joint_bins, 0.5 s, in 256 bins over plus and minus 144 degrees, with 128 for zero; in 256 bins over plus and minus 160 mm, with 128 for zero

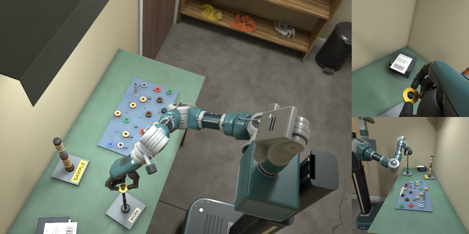R joints 62 14 -47 113 50 -93 61, 485 130 259, -13 39 -91, 94 34 1, 14, tips 17 27 106, 17 67 107, 6 44 67, -10 41 59, -22 41 54. Torso joints 645. Camera 335 460 1332, 3 -52 -85, -97 -22 10

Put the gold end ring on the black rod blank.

123 130 126 129 124 132 127 27 128 128 128 128 128 128 128 128 128 128 128 128 128 128 128 128
